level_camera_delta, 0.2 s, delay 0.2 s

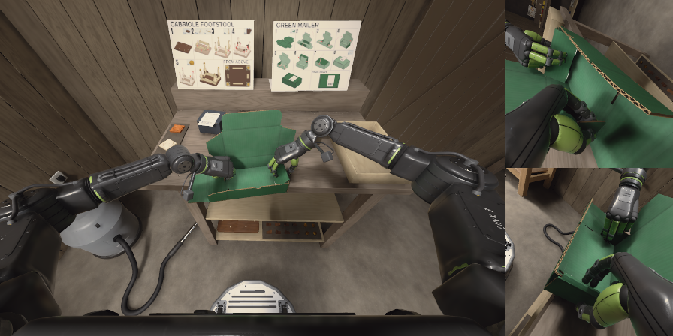R 118 501 414, 0 100 1, -100 0 -6, 30, tips 16 28 123, 24 72 125, 7 74 124, -10 40 63, -21 39 57. L -105 526 418, -2 88 47, -100 0 -3, 0, tips 11 -38 123, 22 -49 124, 5 -49 123, -10 -43 56, -22 -42 51. Base. Head 0 49. Camera 1409, 0 75 66, 100 0 0

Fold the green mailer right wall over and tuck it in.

R497504507500497500492t500504500i500494500m500496500r500500501l500500500 L498512500498500501500t510460476i496518490m499517489r500500501l500500500 B500500500 E500499
